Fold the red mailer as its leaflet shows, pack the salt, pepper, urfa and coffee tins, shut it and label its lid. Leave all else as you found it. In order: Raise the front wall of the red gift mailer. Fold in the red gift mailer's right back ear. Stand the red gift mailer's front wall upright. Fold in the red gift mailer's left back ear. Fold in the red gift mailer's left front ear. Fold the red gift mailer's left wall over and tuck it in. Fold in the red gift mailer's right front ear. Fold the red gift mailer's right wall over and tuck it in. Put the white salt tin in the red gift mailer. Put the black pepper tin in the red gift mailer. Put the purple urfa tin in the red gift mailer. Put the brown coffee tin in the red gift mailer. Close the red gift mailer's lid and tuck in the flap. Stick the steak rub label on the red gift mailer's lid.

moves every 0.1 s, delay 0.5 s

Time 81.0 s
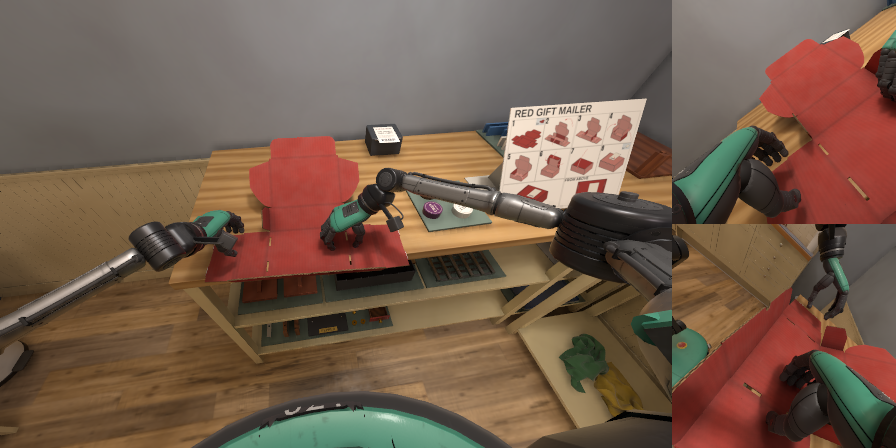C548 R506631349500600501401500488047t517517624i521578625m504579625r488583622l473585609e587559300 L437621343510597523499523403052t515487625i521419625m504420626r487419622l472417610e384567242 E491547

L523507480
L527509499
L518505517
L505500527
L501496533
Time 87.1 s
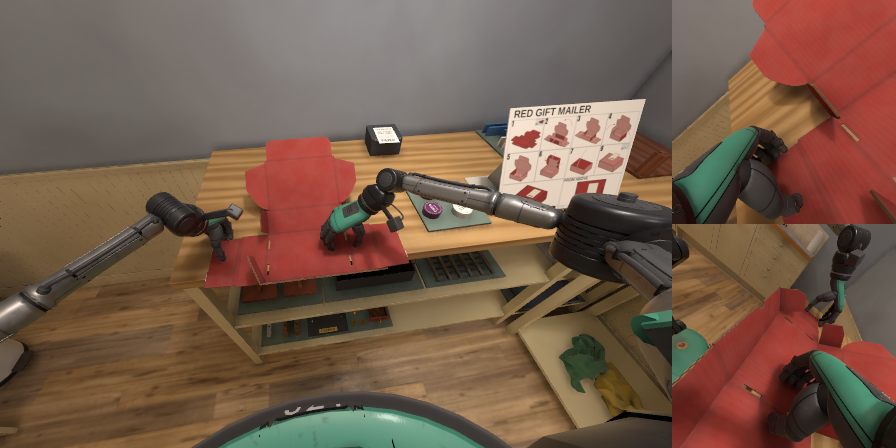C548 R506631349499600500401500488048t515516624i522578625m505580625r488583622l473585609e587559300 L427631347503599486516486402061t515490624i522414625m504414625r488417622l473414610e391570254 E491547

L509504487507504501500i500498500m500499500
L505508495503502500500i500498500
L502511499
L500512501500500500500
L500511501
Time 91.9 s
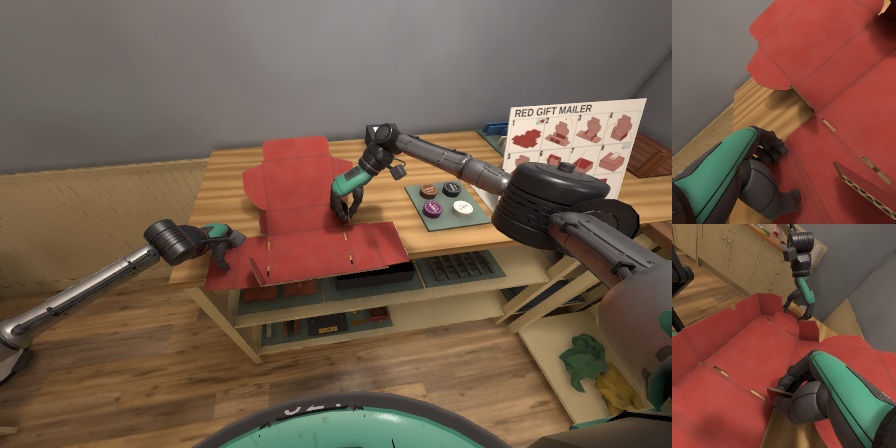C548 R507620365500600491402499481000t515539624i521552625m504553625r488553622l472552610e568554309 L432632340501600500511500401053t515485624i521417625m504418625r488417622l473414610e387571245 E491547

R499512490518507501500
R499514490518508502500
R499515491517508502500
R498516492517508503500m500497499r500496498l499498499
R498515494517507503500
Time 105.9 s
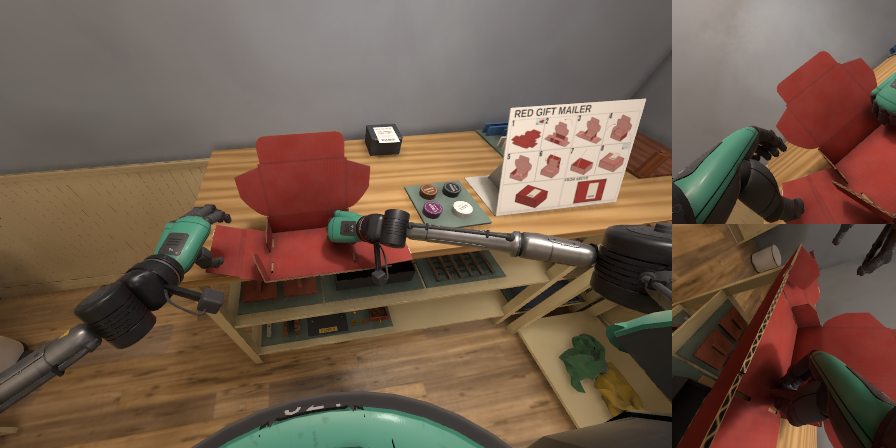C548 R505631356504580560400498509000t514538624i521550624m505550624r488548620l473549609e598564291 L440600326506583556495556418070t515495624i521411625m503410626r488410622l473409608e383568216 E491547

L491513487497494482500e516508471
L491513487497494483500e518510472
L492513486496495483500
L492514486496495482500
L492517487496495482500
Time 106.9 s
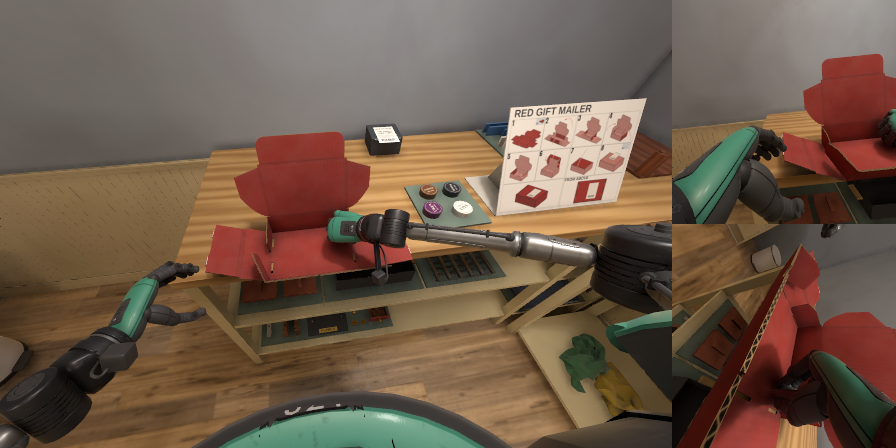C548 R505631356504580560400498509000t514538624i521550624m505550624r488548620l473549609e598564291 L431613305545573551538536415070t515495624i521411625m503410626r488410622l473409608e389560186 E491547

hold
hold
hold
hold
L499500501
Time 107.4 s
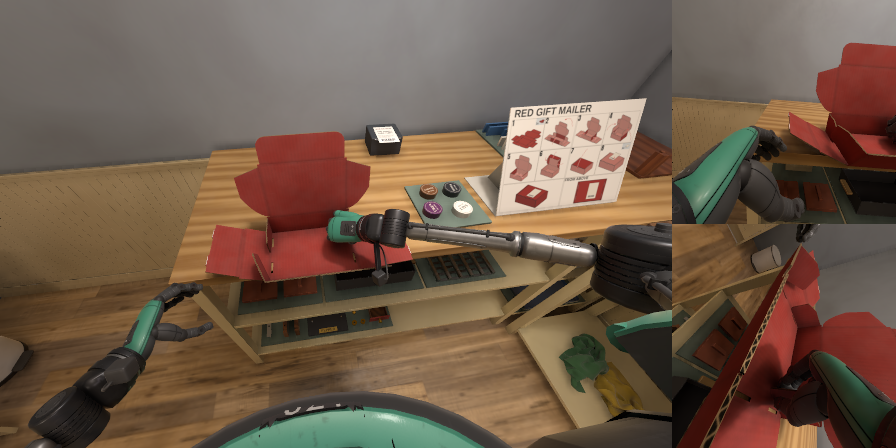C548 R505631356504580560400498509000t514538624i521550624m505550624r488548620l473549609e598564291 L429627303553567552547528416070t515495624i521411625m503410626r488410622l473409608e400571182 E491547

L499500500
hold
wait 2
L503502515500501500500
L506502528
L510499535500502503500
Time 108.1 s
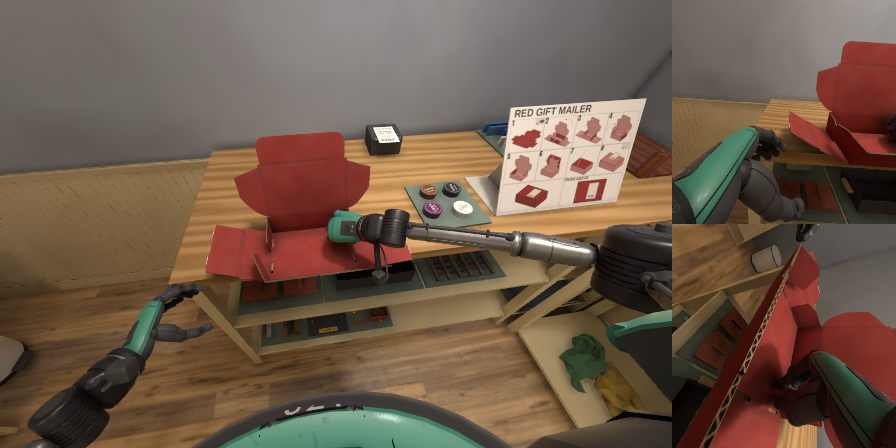C548 R505631356504580560400498509000t514538624i521550624m505550624r488548620l473549609e598564291 L429627303552568551547528416070t515495624i521411625m503410626r488410622l473409608e399570182 E491547

L514494531501502506500
L519486523502502512500e485501529
L523481515503500516500e489500522
L525482508502494516500
L525488504502488513500
L523493502501485510500
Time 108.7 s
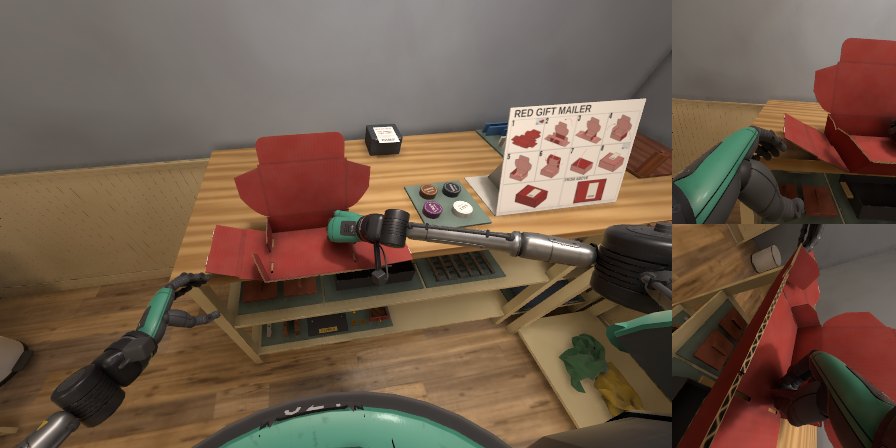C548 R505631356504580560400498509000t514538624i521550624m505550624r488548620l473549609e598563291 L432627311552569551545528415070t515495624i521411625m503410626r488410622l473409608e395573191 E491547

L522496501501483509500
L522497502501482508500
L523496506500483508500m501500500
L523496514496486506500
L522496520493491504500i500501501
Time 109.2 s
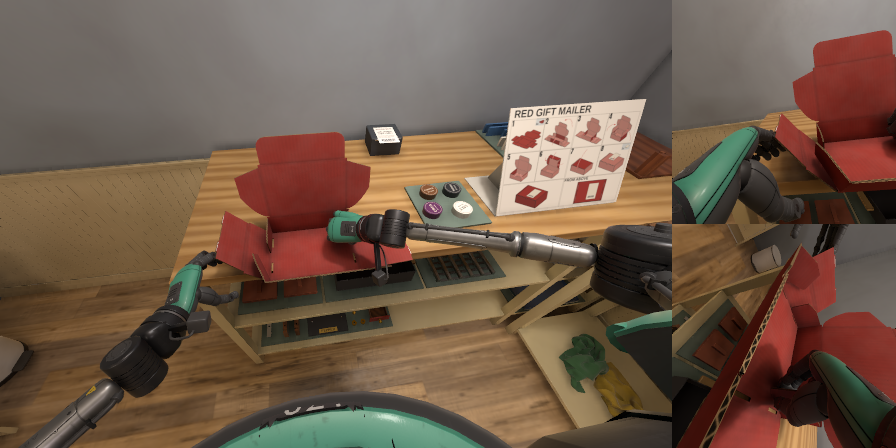C548 R505631356504580560400498509000t514538624i521550624m505550624r488548620l473549609e598564291 L442620318532577556542542419070t515495624i521411625m503410626r488410622l473409608e395578200 E491547

L515497516494496501500e522515524
L506499508497499500500e506505511
Lt505502501
Lt507502501
Lt508503501
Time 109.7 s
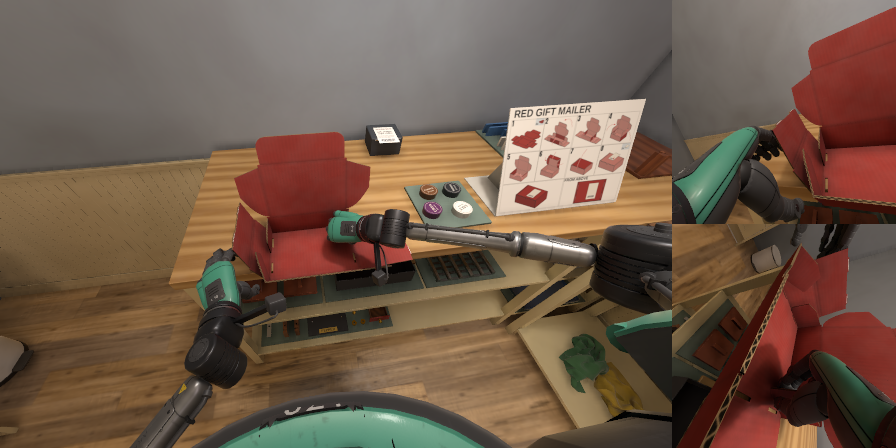C548 R505631356504580560400498509000t514538624i521550624m505550624r488548620l473549609e597564291 L452618321503579561557548433070t515495624i521411625m504410626r488410622l473409608e419597203 E491547

L502501503500501500500t509503500i500500499
L503501510498506499500t510504500
L504501518496513499500t510504500
L505501521494517499500t511505501i500499500
L507501519494518500500t512505501
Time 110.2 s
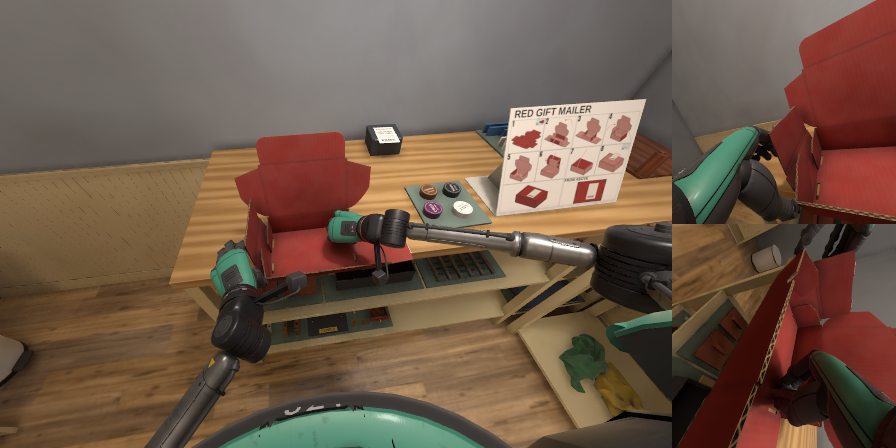C548 R505631357504580560400499509000t514538624i521550624m505550624r488548620l473549609e598564291 L456617324500583556559546433068t510494624i521411626m504410626r488410622l473409608e425600209 E491547

L508500514495518500500t512503500
L507500510495519500500t502498500i500502500r500502500l500502501
L506501508494519501500t497491500i500505500m500502499r500506500l500506501
L507502507493518502500t495490501r500506500e472484524
L510504507490515505500t495490501i504505501m500502500r500505500l500504500
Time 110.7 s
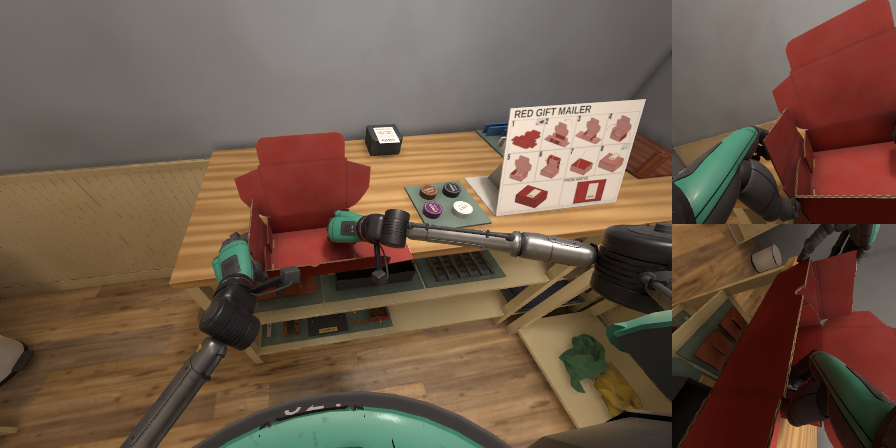C548 R505631357505580560400499509000t514538624i521550624m505550624r488548620l473549609e598564291 L457617329508585551548542423070t512495624i521411625m504410626r488410622l473409608e419599214 E491547

L511505507489512509500i504505501m500502500r500503500
L510506506488508513500
L509507505488504516500t499491500
L510509504488501517500i501504500
L509511504488498517500t500490500i501505500
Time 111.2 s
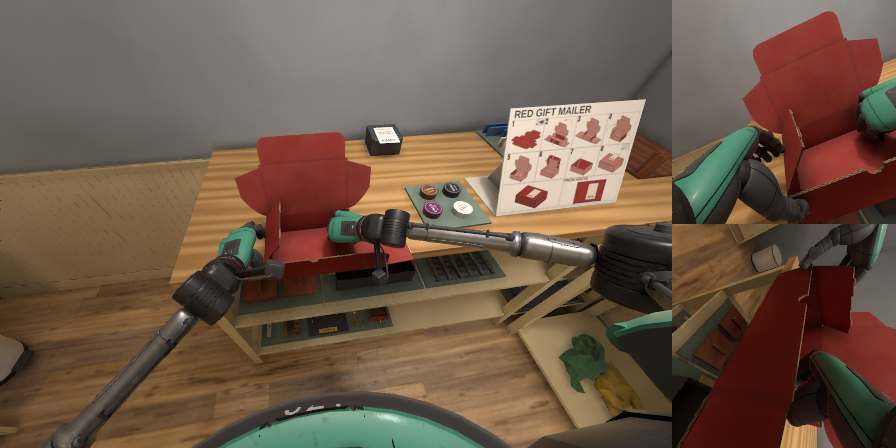C548 R506631357505580560400499509000t514538624i521550624m505550624r488548620l473549609e598564291 L461617333520590539521535409072t519499624i517412625m504412625r488415622l473414610e406593224 E491547

L507512504488497517500t501488500m501502501
R500515496 L506513503488496517500m501503501
L505514503488496517500t502492500i501502500
L503514502489497516500t502493500m501502501
L500514498493504512500t503495501i501500501m501501502r500498500l500498500
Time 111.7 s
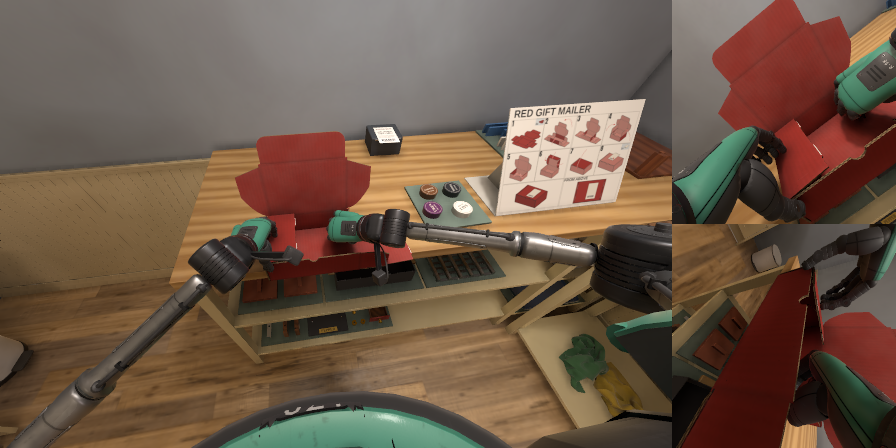C548 R505631357505580560400499509000t514538624i521550624m505550624r488548620l473549609e598564292 L463616334501598522506522403070t514498624i520414625m503412624r488418622l473416609e407592239 E491547

L496513492497512507500t503498501i501496501m501499502r500494500l500495500
L493512489498517504500t502501500i501494500m501498502r500491500l500495499e474492486
L491511489497518504500l500494498e472490487
L491510491496519504500i500497500m502502502
L491510493496519504500i500499500m502505501
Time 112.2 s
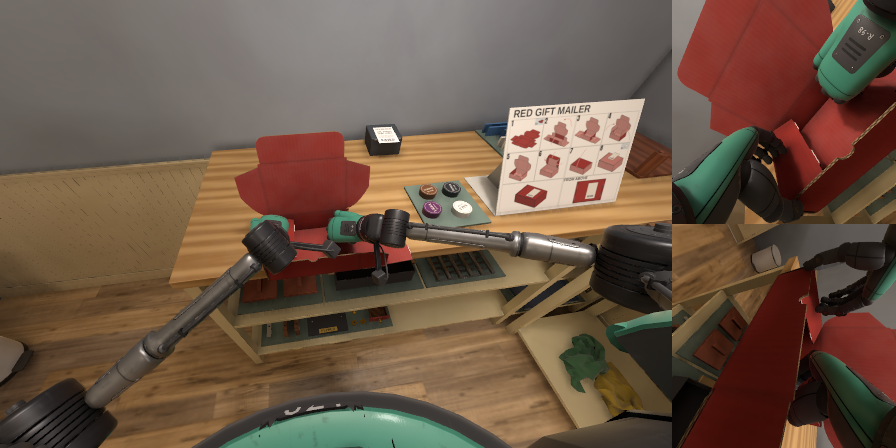C548 R505631357504580560400498509000t514538624i521551624m505550624r488549620l473549609e597564292 L465617335471595508507511401069t512497624i520415625m503411623r488418622l473416609e418593253 E491547

L492511495496519505500m503507501
L492511497497519505500m503509501
R500514496 L491511500497519506500i500501500m503510501
L491510503498518506500t500496500i500503500m501505501r500502500l499501500
L491510507499518507500i500505500m500506500r500505500
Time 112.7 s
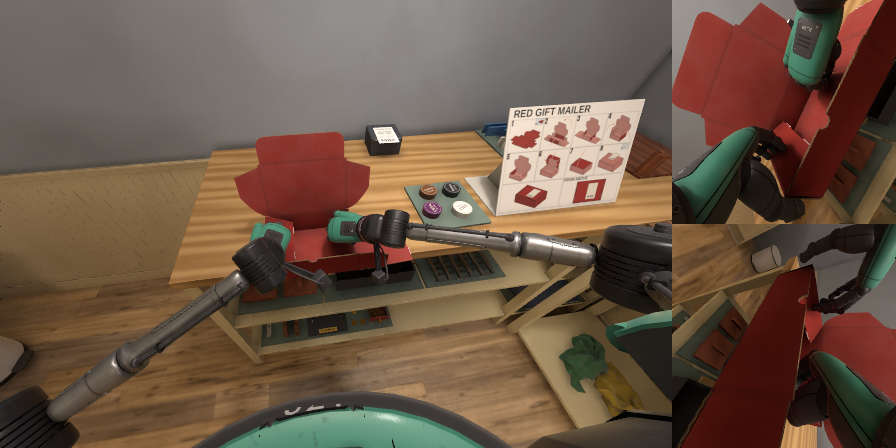C548 R505631356504580560400498509000t514538624i521550624m505550624r488549620l473549609e597564291 L464619331464591518478510403077t515497624i521408625m502403625r488409622l473411609e408590248 E491547

L492510511500518507500t500494500i500505500m500501500l499503500
L492510515501518507500t500495500i500505500m500499500r500499500l499500499
L492510517501518507500t500495500i500502500m500501500r500501500l499498499
L492509517502518507500t500494500i500503500m500503500l499496498
L492508517503518507500t500494500i500504500m500505500r500501500l499497498
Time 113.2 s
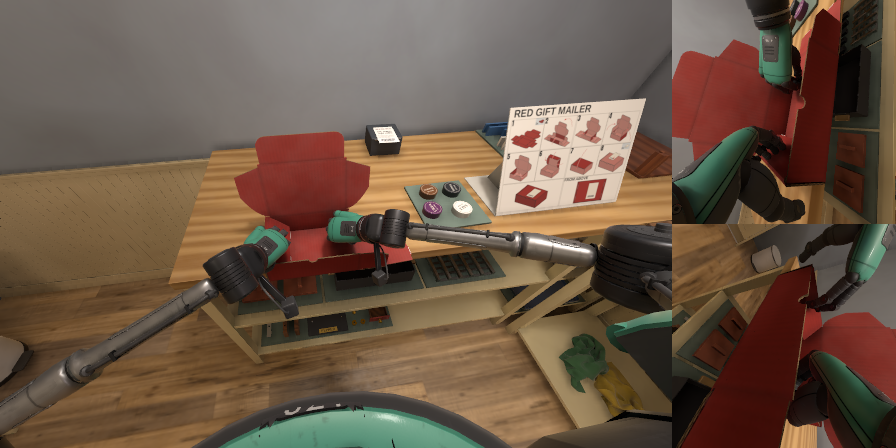C548 R505631356504580560400498509000t514538624i521550624m505550624r488549620l473549609e597564291 L461621330463588530446505416074t515497624i521408625m504406625r488409622l473411609e398583245 E491547

L492507517504518507500t500494500i500505500m500504500r500501500l499499498
L492506518504518507500t500495500i500506500m500504500l499500498
L492506518503518507500t500496500i500506500m500504500l499502498
L493505518503518507500t500496500i499506500m500504500r500501500l500502499
L495505517502518508500t500496500i499506500m500504500l500503500
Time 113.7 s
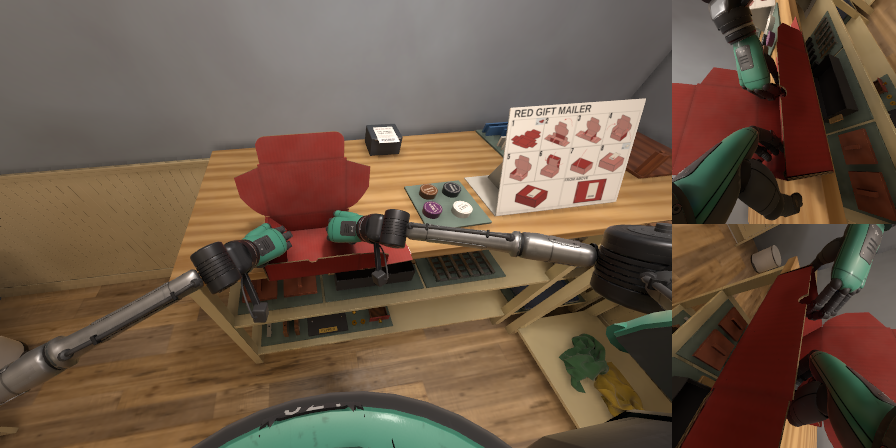C548 R505631356504580560400498509000t514538624i521551624m505550624r488549620l473549609e597564291 L458624337464582545421500438062t515488624i521413625m504409625r488412622l473417611e393577247 E491547

L497506517502518510500i500506500m500503500l500503500
L500505513501514511500t500497499i500506500m500503500r500501500l500503500
L501505508500510512500t500497499i500506500m500503500l500503500
L502504503499505510500t500497500m500503500l500503500
L502503502499501508500t500497500i500504500m500503500r500501500
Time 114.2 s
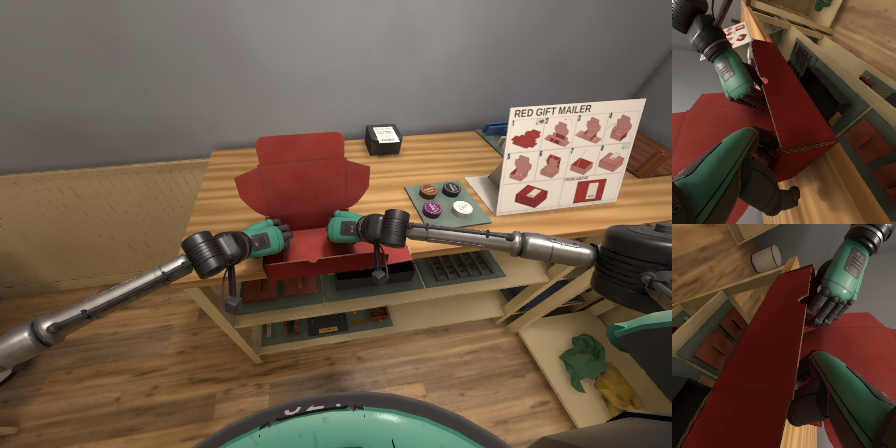C548 R505631356504580560400498509000t514538624i521551624m505550624r488549620l473549609e597564291 L456626345472574561406492466049t515481624i521418625m504415625r488413622l472419609e390570251 E491547

L502502501499500505500t500497500i500504500l500502500
Lt500497500i500504500m500503500l500503500
Lt500497500i500504500
Lm500503500r500501500l500503500
Lt500497499i500504499l500503500
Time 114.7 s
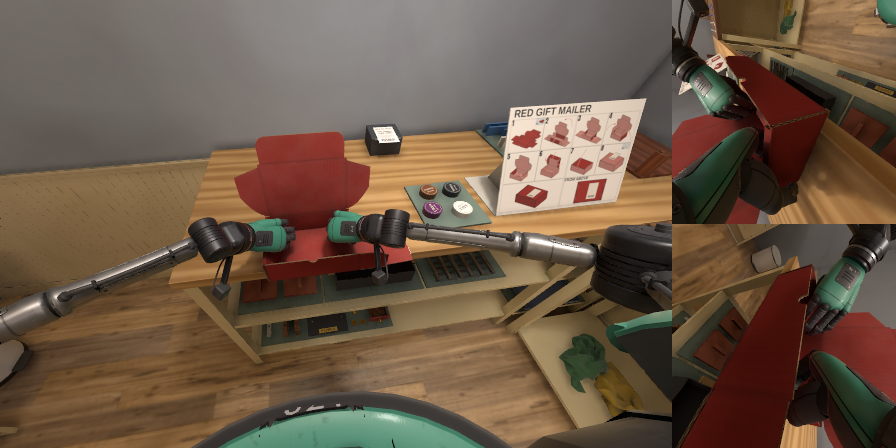C548 R505631356504580560400498509000t514538624i521551624m505550624r488549620l473549609e597564291 L457628350473568568404475487039t515476623i521424625m504420625r488414622l472424609e391566259 E491547

Li500505499m500503499
Lt500498499l500502500
Lt500497500r500501500
Lt500496499i500505499
Lt500495499m500501500
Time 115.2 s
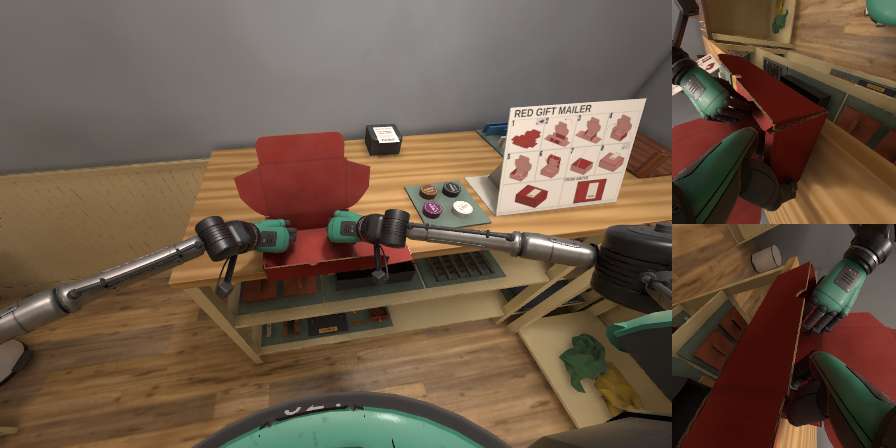C548 R505631356504580560400498509000t514538624i521551624m505550624r488549620l473549609e597564291 L458628350470568567405471487031t516472624i520428625m504424625r488415622l472427609e392567260 E491547

Lt500494499i500506499m500502500r500502500
Lt501493498i500506499l500501500
Lt501492498i500507499m500502500
Lt501491498i500507499m500502500r500502500l500502500
Lt501490497i500507499m500503500
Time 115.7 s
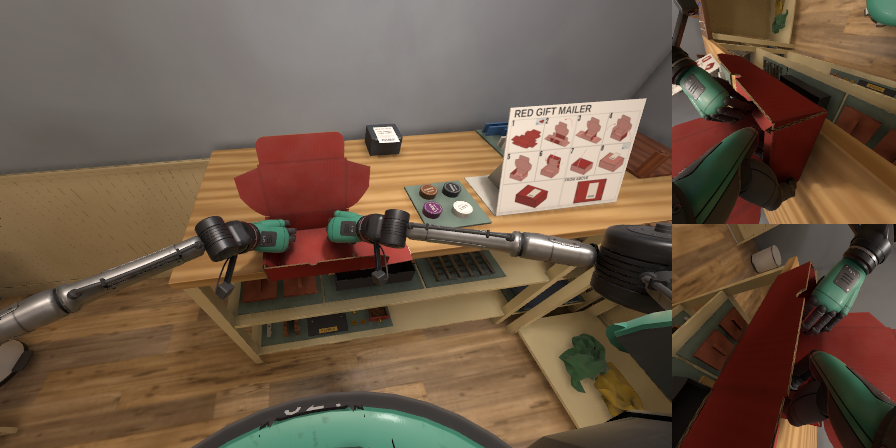C548 R505631356504580560400498509000t514538624i521550624m505550624r488549620l473549609e598564291 L457628350470568567405471487026t516469623i520429625m504427624r488416622l472430609e392567260 E491547

Lt501488497i500507499m500503500r500502500l500502500
Lt501486496i500507499m500503500r500502500
Lt501485495i500507498m500503499r500503500l500502500
Lt502484494i500507498m500503499l500502500
L502501502t502483494i500508498m500503499r500503500l500502500
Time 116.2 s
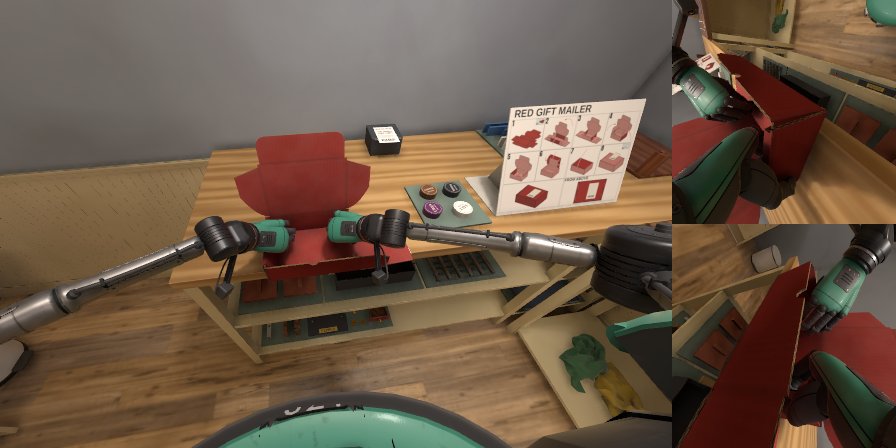C548 R505631356504580560400498509000t514538624i521550624m505550624r488549620l473549609e598564291 L457628350470568567405471487020t516467623i520434625m505430624r488419622l472431609e392567260 E491547

L502501501500500498500t502482494r500503499
L501500501501500495500t502482493i500507498m500502500r500503499l500501500
L501500501501500492500t502481492i500507498m500502500r500503500l500502500
L500501501501501490500t502480492i500508497m500503500
L500501501501501490500t503480492i499510497r500502500
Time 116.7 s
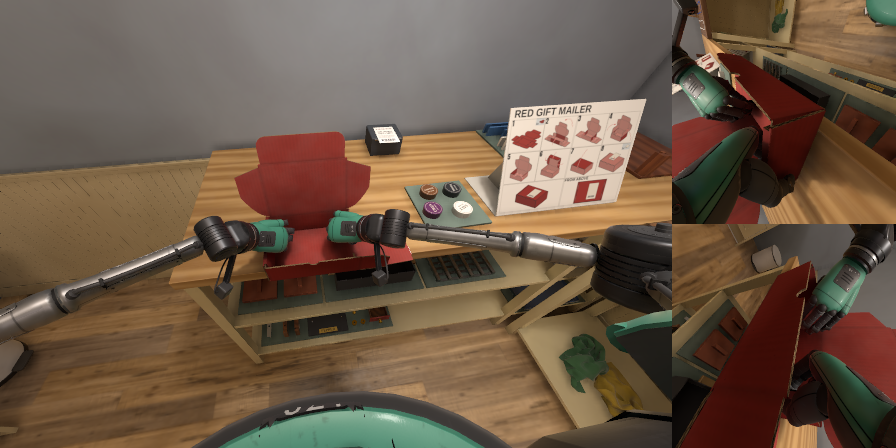C548 R505631356505580560400499509000t514538624i521550624m505550624r488549620l473549609e598563291 L457628351470568567405470487013t516464622i521438624m505435624r488422622l472434609e392566260 E491547

L500501501501501490500t503479491i499511496m500503499r500503500l500501500
L501501501501500490500t503478490i499513495l500502500
L500501501501500489500t504478490i500514495m500503499r500503500
L500501501501500490500t504477489i500515495r500503499
L500501501501501491500t505476489m500504499r500503499
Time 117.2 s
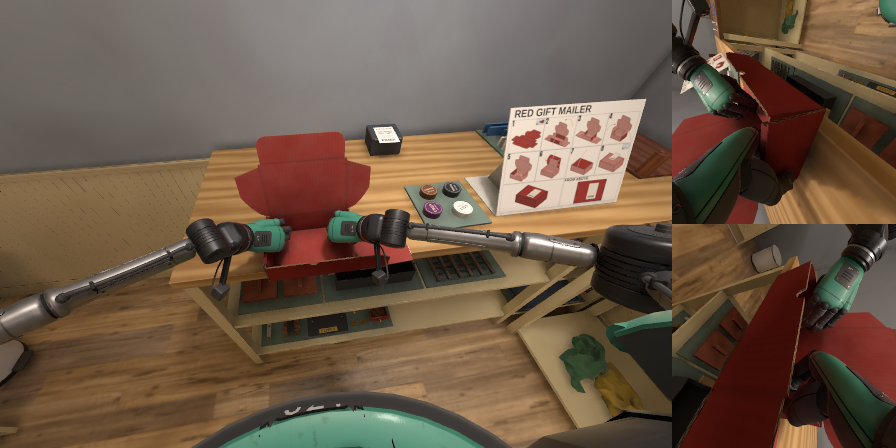C548 R505631356504580560400499509000t514538624i521550624m505550624r488549620l473549609e598563291 L456628351476569568403479486007t515461622i521440624m505438623r488427621l472437609e390566257 E491547

L501501501501501493500t505475488i498516494m500505498r500503500l501501500
L501501501t505474487i498518493m500507498
L502501501500500498500t506473486m500508497r500502500l501502500
Li499519492r500503500
Lt507471485
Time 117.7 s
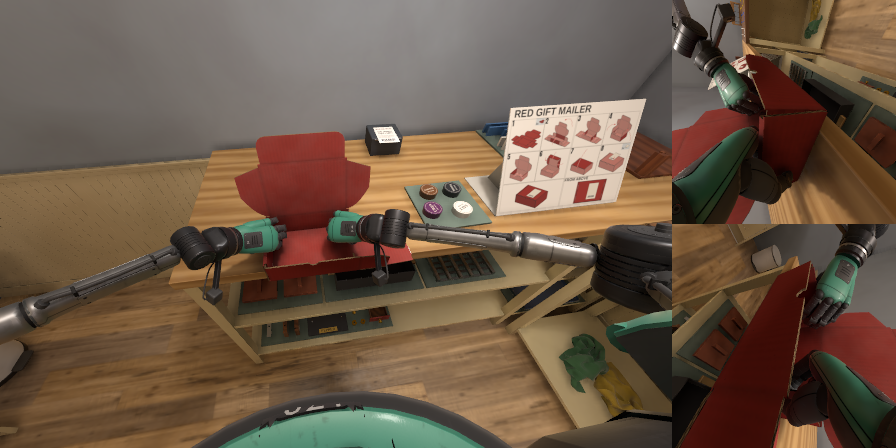C548 R505631356504580560400499509000t514538624i521550624m505550624r488549620l473549609e598564291 L455628350488571570401497486004t515459622i522440625m505439623r488431621l472439609e387564254 E491547

L502501502501500502500t507472486m500507497r500503500l500503499
L502501504504500508500t506480491i499514495m500505498
L503501507508500511500t505486494i499511496m500503498l500502500
L501501509511500508500t504490496i499509497m500502499
L500503509511500504500t504492498i500507498m500501500
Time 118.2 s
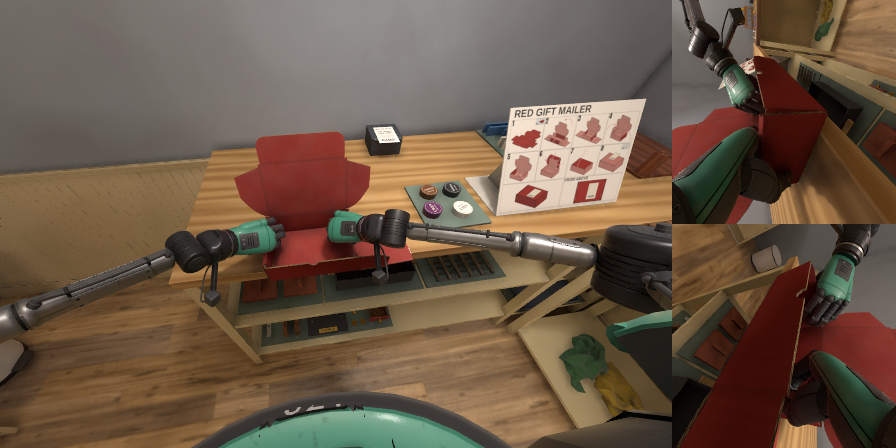C548 R505631356504580560400498509000t514538624i521550624m505550624r488549620l473549609e598564291 L455628350493571571401503486004t514458622i521440625m504439624r488435621l472439609e387563254 E491547

L500507507507500502500t502494498i500505498m500500501r499499501
L500511506t499495499i500504499
L499514505t498495498i500502499m500498500
L498517504t498494498i500502499m500498500r500501500
R500515496 L497518504
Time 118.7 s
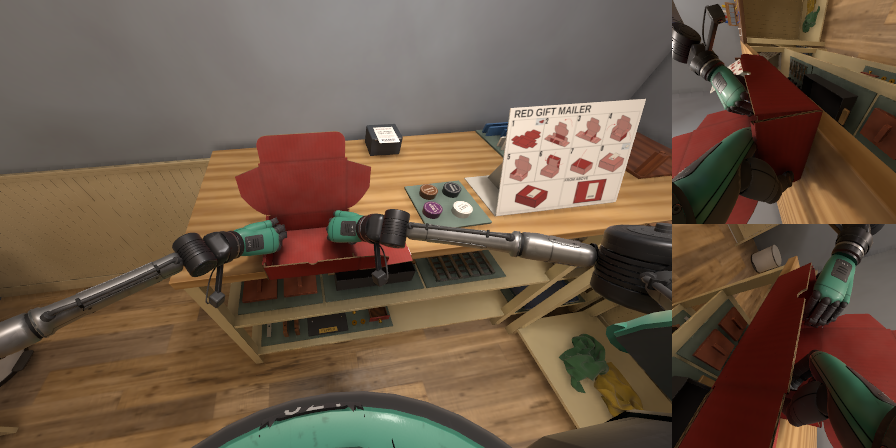C548 R505631356504580560400498509000t514538624i521551624m505550624r488548620l473549609e598564291 L456627352486563577401494487005t516460622i521440625m504440623r488438621l472441609e389569252 E491547

L496519504503501501500t499493498i500501500
L496519504r500501500
L496518504
R499516497
hold
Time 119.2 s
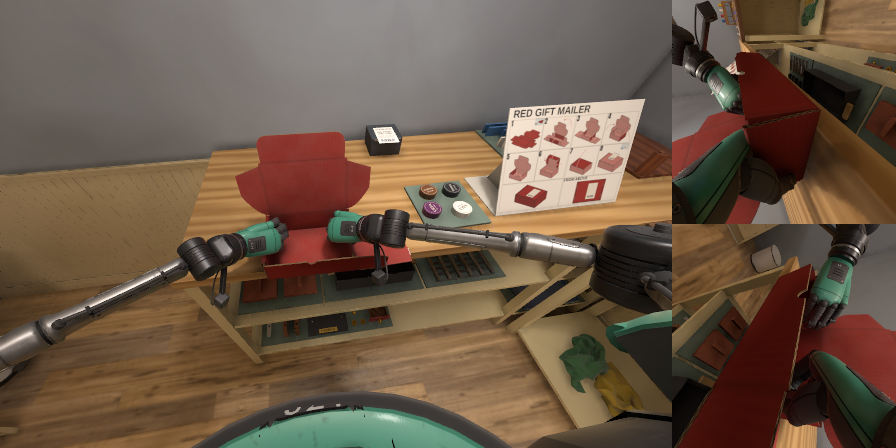C548 R505631357504580560400498509000t514539624i521551624m505550624r488549620l473549609e597564292 L456628353485559579401493486009t517464624i521442624m504439624r487437622l472441609e390571252 E491547

Lr500501500
hold
L495516504
hold
Lt501493498
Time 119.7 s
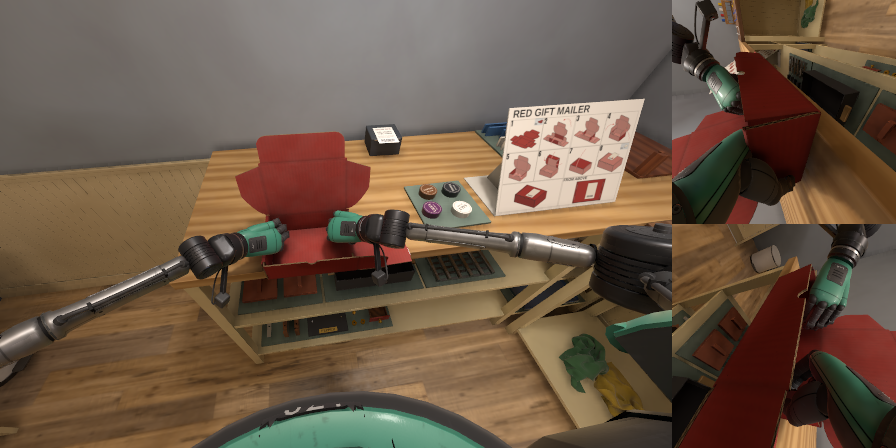C548 R505631357504580560400498509000t514539624i521551624m505550624r488549620l473549609e597564292 L456629353485561578401493486010t514465624i521443624m504438624r487438621l472441609e390570253 E491547

Lr500501500
hold
hold
L495518504
L495519504
L495519504
hold
Lt502492498
hold
hold
L495519504
L495520504
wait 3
L495508504
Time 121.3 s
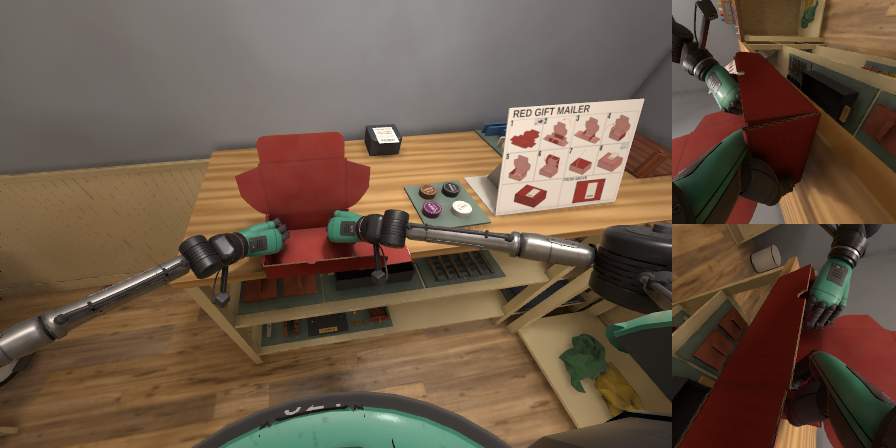C548 R505631357504580560400498509000t514539624i521551624m505550624r488549620l473549609e597564292 L456629353484562577401493486010t514466624i521443624m504438624r487440621l472441609e390570253 E491547

L495498504506501500500
L495496503503501498500
L497498499498501495500t500493498
R501514497 L498499496493501493500t499495499i500503499
L500500496491501493500t499498500
L500500498t500499500i500502500m500499501
R501514497 L500501499497500499500l500501500
L500501500499500500500t500498499i500503499
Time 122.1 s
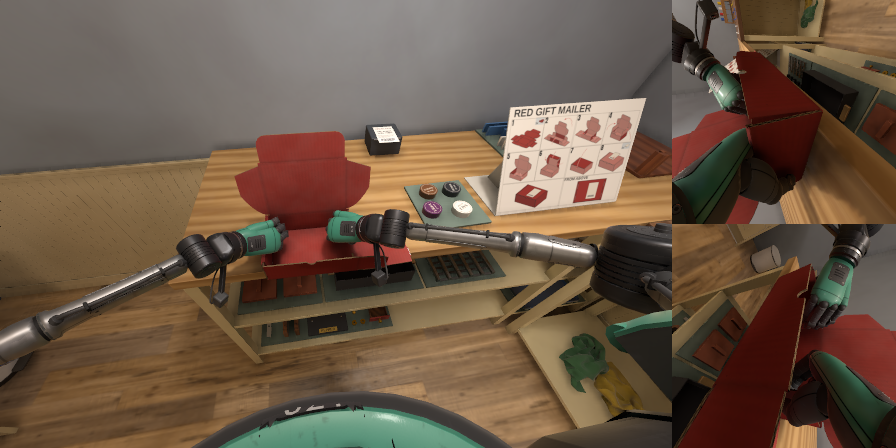C548 R505631356504580560400498509000t514538624i521551624m505550624r488548620l473549609e597564291 L456628352484562577401493485009t516464624i521441625m504438624r487440621l472441609e389569252 E491547

Lm500501500
L500501501
L502501501499500504500t500499500i500501500m500501500
L503501501499500508500t500501500i500499500m500499500r500499500l500499500
L505501502498500512500t500501500i500498500m500497500r500498500l500498500
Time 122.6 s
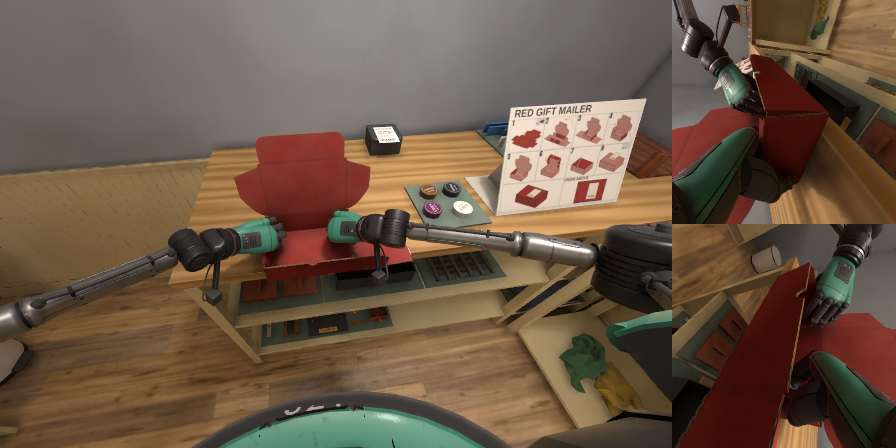C548 R505631356504580559400498509000t514539624i521551624m505550624r488548620l473549609e598563291 L456628350490571570401500486010t514463624i521440626m504437625r487440621l472441609e387564254 E491547

L504501502498500515500t500501500i500498500m500496500r500497500l500497500
L505501502498500516500t500501500i500498500m500496500r500497500l500497500
L504501502498500515500t500506499i500494500m500494500r500495500l500493500
Lt501510499i500491500m500492500r500492500l499488500
L501501502499500503500t501510499i499491499m500495500l500491500
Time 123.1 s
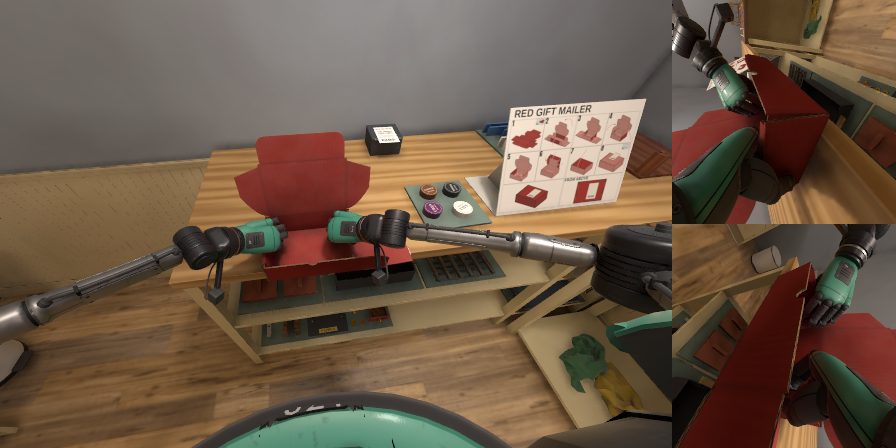C548 R505631356504580560400498509000t514539624i521551624m505550624r488548620l473549609e598563291 L456628350485570569401493486012t514465624i521439625m504438625r487440621l472441609e388564255 E491547

Lt501508499m500499500l501495500
Lt500497500i500498500m500503500r500503500l501505500
Lt500495501i500498501m500505501r500505500
Lt500496501m500505500r500505500l500505500
Lt500501500m500505500r500505500l500506500
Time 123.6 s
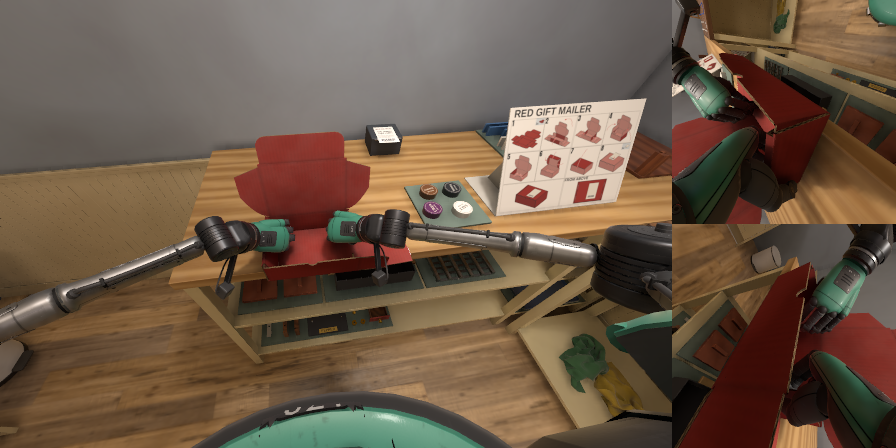C548 R505631356504580560400498509000t514539624i521551624m505550624r488549620l473549609e598564291 L458628351471568567405471487031t515475624i521430626m504428625r487432621l471430609e392566260 E491547

L500501501t500502500m500506500r500505500l500506500
Lt500494499i500504499m500502499r500499500l500498500
Lt501482496i500510498m500503498
Lt502479494i500511498m500504497
Lt502485495
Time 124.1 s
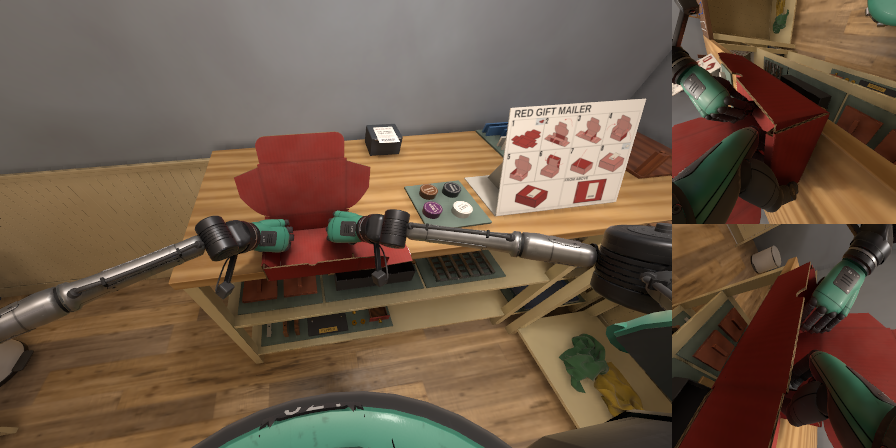C548 R505631356504580560400498509000t514539624i521551624m505550624r488548620l473549609e598564291 L458628351470568567405471487032t515475624i521424626m504433626r487435622l472434609e392566260 E491547

Lt502483494i500507498m500503499
L503501501500500500500t502481493i500508498m500503499
Lt503478491i500509497m500504499
Lt503475489i500510497m500504499
Lt504472487i500510497m500504499
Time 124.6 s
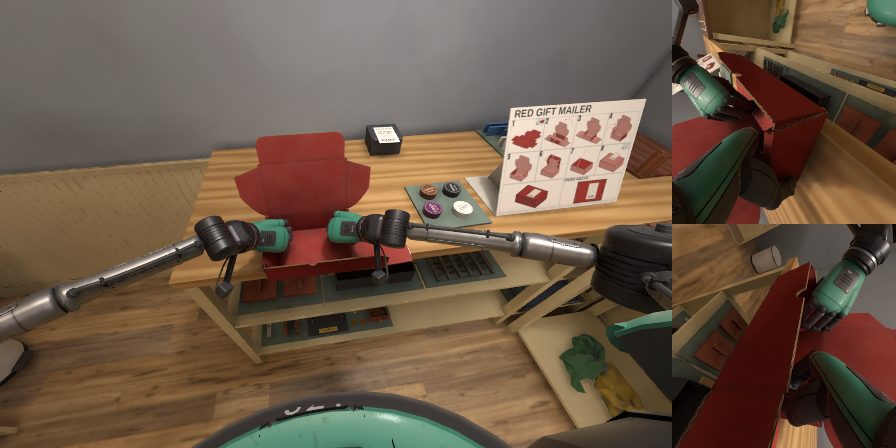C548 R505631356504580560400498509000t514538624i521551624m505550624r488548620l473549609e598564291 L457628351470568567405471487017t515467623i521432624m504438624r487435622l472433610e392566260 E491547

Lt504472486m500503499
Lt505469484i499512496m500507498r500502500l500501500
Lt505469484m501508498r500506500l500506500
Lt505468484i499513496m501508498r500506500
L506501500t505467483m501508497
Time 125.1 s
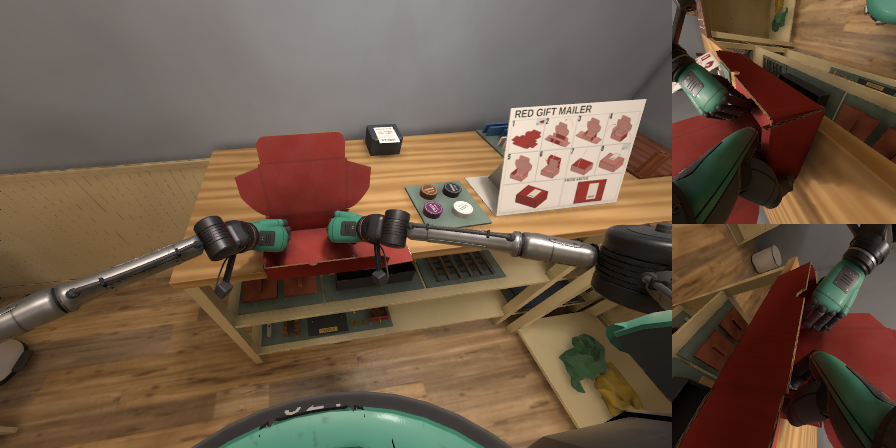C548 R505631356504580560400499509000t514538624i521551624m505550624r488548620l473549609e598564291 L456628351469567567405470486006t515462621i521440622m504442622r487435622l472433610e392566260 E491547

L504501500500501496500t504467482r500502500
L502501500501501492500m500509496l500501500
L502501500501500490500
L501501501501500489500m500510495
L501501501501500489500
